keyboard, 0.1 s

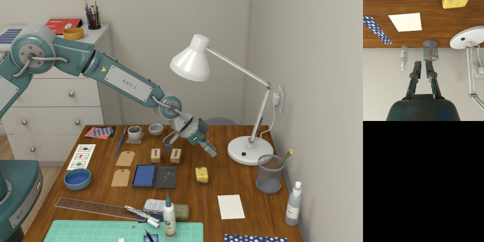R 73 619 847, 63 78 -1, -1 2 100, 9. Base. Camera 790, -2 52 86, 100 3 0

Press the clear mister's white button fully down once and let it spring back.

> d18 r5 s15 l3
